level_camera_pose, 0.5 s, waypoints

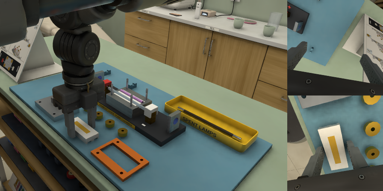R -127 381 518, 0 100 0, 70 0 71, 47. L -259 160 808, 0 100 0, -87 0 49, 110. Camera 1258, 3 48 88, 100 -7 0
R468595379500600500570500571047 L435540452500600500413500549110

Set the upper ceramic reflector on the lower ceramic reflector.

R468594380500600500570500571027
